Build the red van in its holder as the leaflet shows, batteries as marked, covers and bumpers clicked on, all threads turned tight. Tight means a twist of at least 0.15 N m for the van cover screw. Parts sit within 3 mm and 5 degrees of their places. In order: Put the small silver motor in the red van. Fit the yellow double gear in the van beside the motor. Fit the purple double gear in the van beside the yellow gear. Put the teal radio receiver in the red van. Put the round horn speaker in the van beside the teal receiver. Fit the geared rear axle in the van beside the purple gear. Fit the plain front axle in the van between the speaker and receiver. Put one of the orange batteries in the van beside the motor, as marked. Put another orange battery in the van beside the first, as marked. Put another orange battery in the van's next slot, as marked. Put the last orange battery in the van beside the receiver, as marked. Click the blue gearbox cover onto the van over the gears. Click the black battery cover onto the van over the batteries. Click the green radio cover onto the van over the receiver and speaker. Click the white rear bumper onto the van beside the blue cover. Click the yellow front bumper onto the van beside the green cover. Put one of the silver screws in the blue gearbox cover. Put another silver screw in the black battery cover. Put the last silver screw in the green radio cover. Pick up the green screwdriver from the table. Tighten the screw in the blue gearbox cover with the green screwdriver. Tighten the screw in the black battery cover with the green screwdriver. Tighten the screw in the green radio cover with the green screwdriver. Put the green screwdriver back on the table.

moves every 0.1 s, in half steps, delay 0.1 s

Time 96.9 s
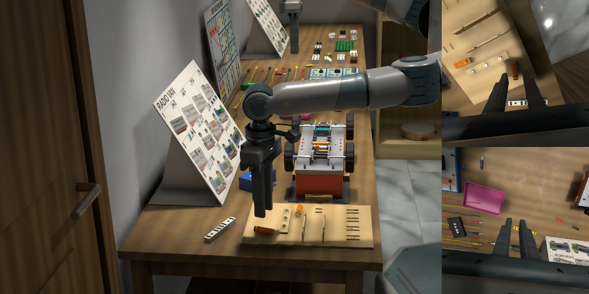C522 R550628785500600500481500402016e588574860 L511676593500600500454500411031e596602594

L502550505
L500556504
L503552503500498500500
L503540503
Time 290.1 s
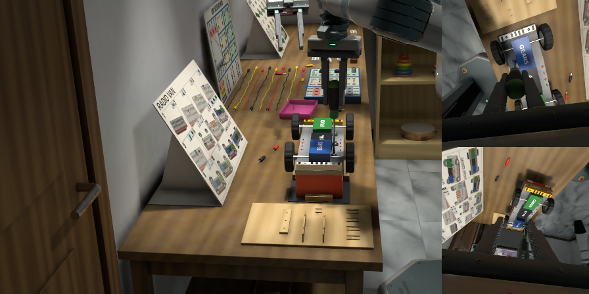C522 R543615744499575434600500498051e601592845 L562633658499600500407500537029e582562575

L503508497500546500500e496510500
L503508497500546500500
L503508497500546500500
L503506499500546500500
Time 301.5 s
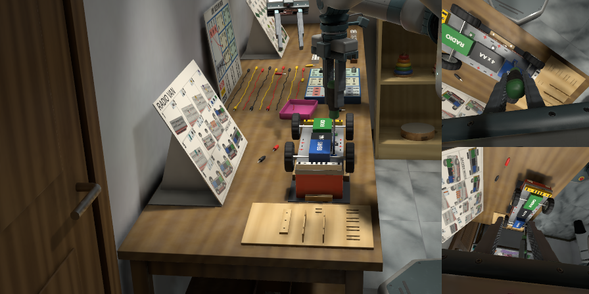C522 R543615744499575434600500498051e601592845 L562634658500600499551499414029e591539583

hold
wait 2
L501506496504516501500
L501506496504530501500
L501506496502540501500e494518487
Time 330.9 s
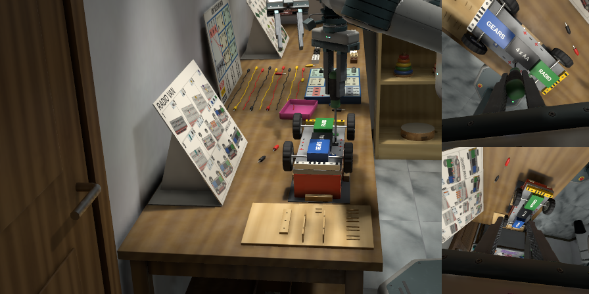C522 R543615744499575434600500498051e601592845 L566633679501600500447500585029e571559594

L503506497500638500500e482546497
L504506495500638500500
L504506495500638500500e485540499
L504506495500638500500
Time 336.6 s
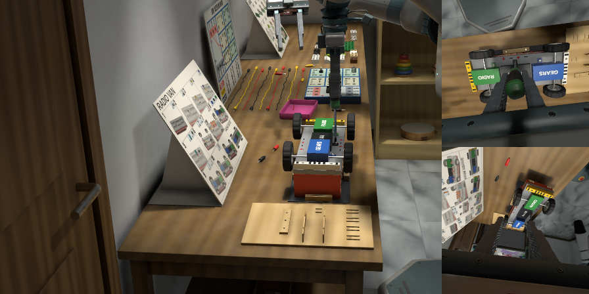C522 R543615744499575434600500498051e601592845 L566633679501600500474500403029e583537600

L501506498500638500500
L501506498502638501500e471552487
L501506498502638501500
L501506498502638501500
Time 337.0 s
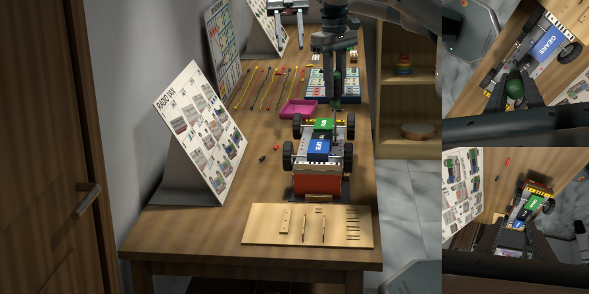C522 R543615744499575434600500498051e601592845 L566633679501600500413501452029e578545597

L503506499502638501500e474552490
L503506499502636501500
L503506499502636501500e478546496
L503506497502638501500
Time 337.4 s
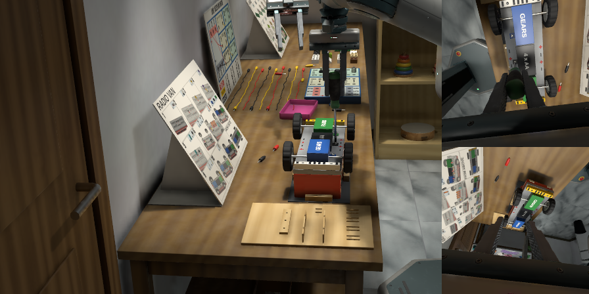C522 R543615744499575434600500498051e601592845 L566633679501600500404501530029e574553595

L503506497500638500500e479548492
L503506497502638501500
L503506497500636500500e481544499
L503506497500638500500
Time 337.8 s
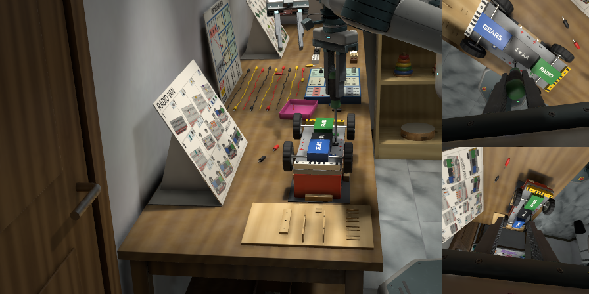C522 R543615744499575434600500498051e601592845 L566633679501600500455500589029e571561594

L503506497500638500500e483542500
L504506495500638500500
L504506495500636500500
L502506494500630500500e487540501
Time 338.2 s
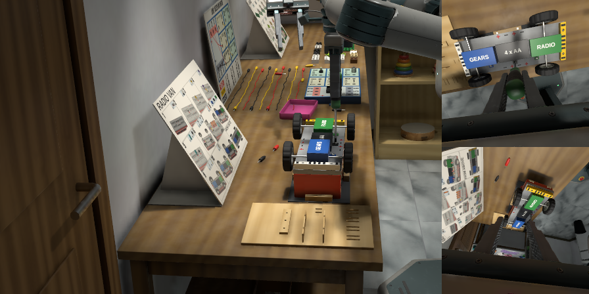C522 R543615744499575434600500498051e601592845 L566633679501600500524500597029e568567594

L502506494500592500500
L502506494500550500500
hold
hold
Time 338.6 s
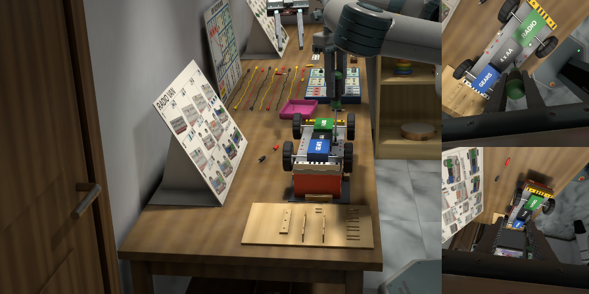C522 R543615744499575434600500498051e601592845 L567633679501600500580499560029e567572594

hold
L501496496498496499500
L501486496498492499500
L503482497497492501500
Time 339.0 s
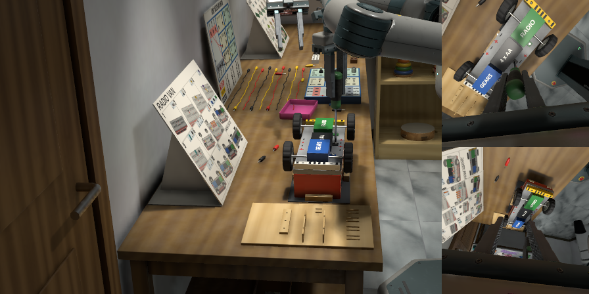C522 R543615744499575434600500498051e601592845 L567633679501600501581499559029e567572594

L503478497497488501500
L504486500499454502500
L502492501500412500500e509474499
L500498500500382500500e513466499
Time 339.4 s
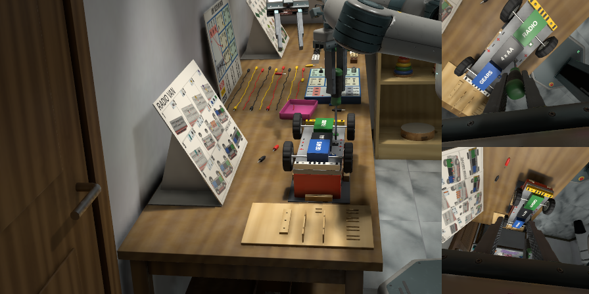C522 R543615744499575434600500498051e601592845 L567631679500600499574500567029e567570594

L500498500500370500500
L501498498499368502500
L501496498499368502500e516460502
L501498498499368502500
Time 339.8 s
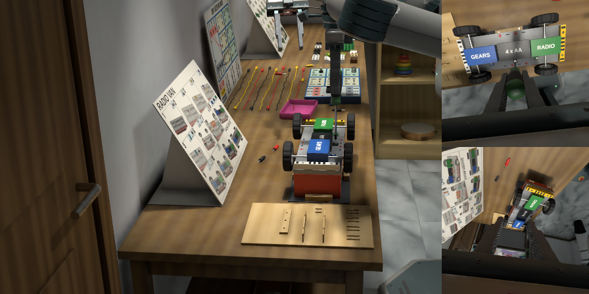C522 R543615744499575434600500498051e601592845 L566631679501600500510500600029e570564594

L501498498500368500500e518456504
L501498498500366500500
L501498498500366500500
L501498498500366500500e521458508
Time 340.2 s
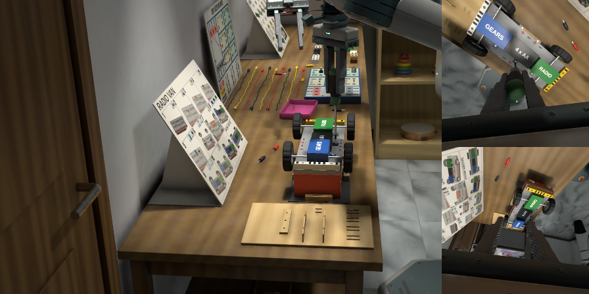C522 R543615744499575434600500498051e601592845 L566631679501600500444501583029e573556595

L501498496500368500500
L501498496500368500500
L501498496499368502500e523454513
L501498496498366499500
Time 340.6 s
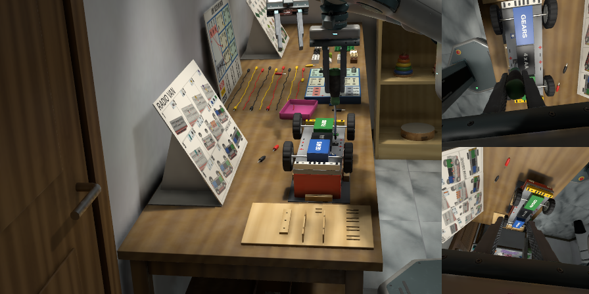C522 R543615744499575434600500498051e601592845 L566631679501600500402501518029e577549596

L501496496498366499500e527448519
L501496496500366500500
L503496497499368502500e530448522
L503498497499368502500
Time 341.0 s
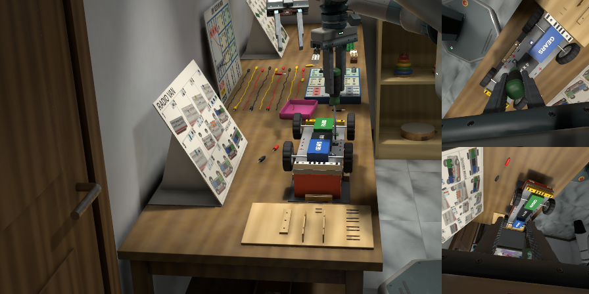C522 R543615744499575434600500498051e601592845 L566631679501600500419501442029e581540598

L505498498500368500500e531446531
L503498497500366500500
L503498497500366500500e537444537
L503498497500366500500
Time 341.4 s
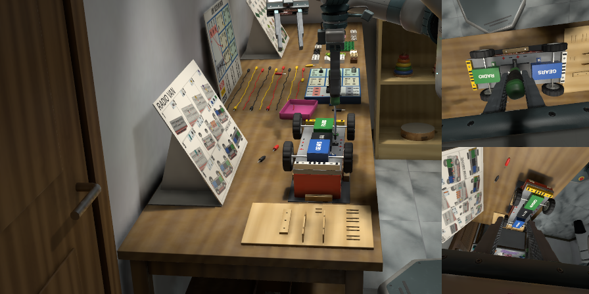C522 R543615744499575434600500498051e601592845 L566631678501600500494500400029e587530603

L504498500499374502500
L503504499499412502500
L503510499500454500500e499496515
L501514496e484516496
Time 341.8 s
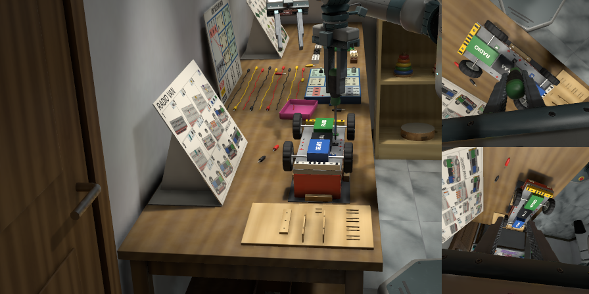C522 R543615744499575434600500498051e601592845 L566631678500600499562499422029e593522609

L501514496e478524490
L501510496e483518494
L503508497e488512498
Le492506504
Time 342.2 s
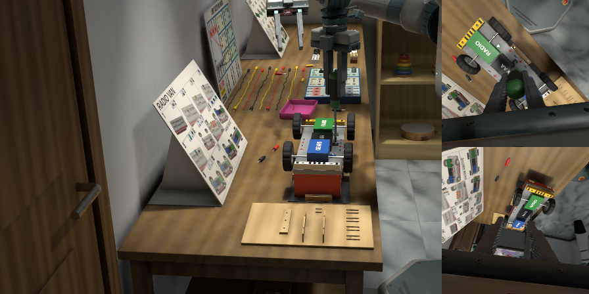C522 R543615744499575434600500498051e601592845 L566633678501600500568499426029e591524608

hold
hold
hold
L501506496499544502500
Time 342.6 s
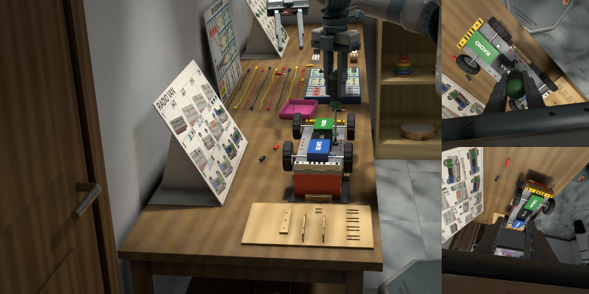C522 R543615744499575434600500498051e601592845 L566633678501600500568500426029e591524608

L501506496499590502500
L500506496499624502500e459558468
L500506496500632500500
L499506497500634500500e459558472
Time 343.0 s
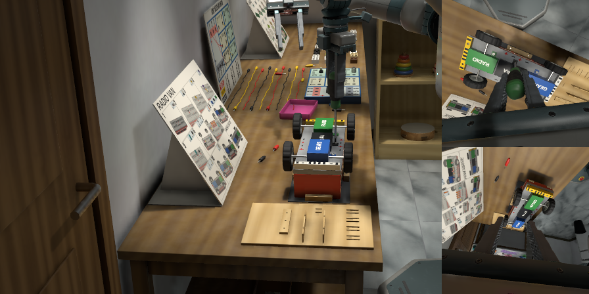C522 R543615744499575434600500498051e601592845 L566633678501600500524500403029e587530604

L499506497500636500500
L499506497500636500500e465556480
L499506497500636500500
L501506498500636500500e470554484
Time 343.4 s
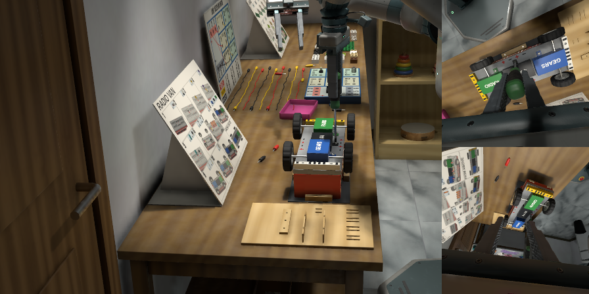C522 R543615744499575434600500498051e601592845 L566634679501600500448501415029e581539599

L501506498501636503500
L501506498501636503500e472550490
L501506498502636501500
L501506498500636500500e475548493
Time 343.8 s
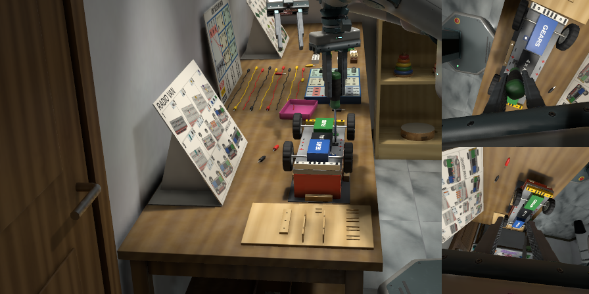C522 R543615744499575434600500498051e601592845 L566634679501600500403501478029e577548596

L503506499500636500500
L503506499499636502500e478546496
L503506497501630503500
L503506497502592501500
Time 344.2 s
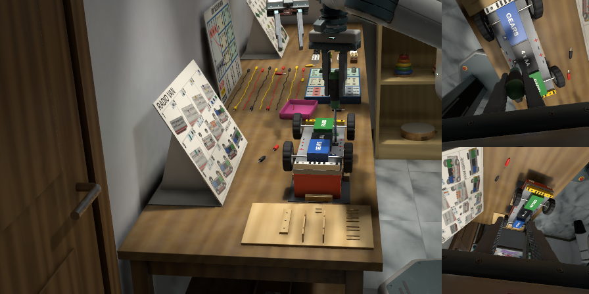C522 R543615744499575434600500498051e601592845 L566634679501600500416501554029e573555595

L501506496500550500500
hold
hold
hold
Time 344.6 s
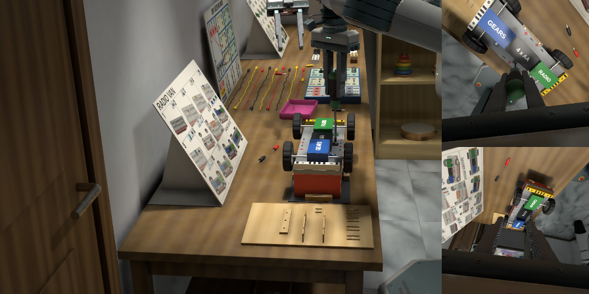C522 R543615744499575434600500498051e601592845 L566634679501600500436500577029e571559594

L503506497500516500500
L503506497500530500500e496508500
L503506497500540500500
L503506497500542500500
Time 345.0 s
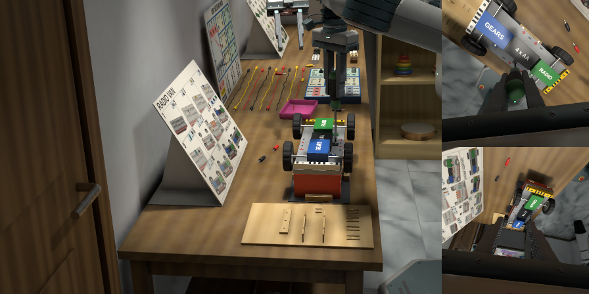C522 R543615744499575434600500498051e601592845 L566634679501600500444500583029e571560594

L503506497500544500500
L501506496500544500500
L501506496500544500500
L503506497500544500500
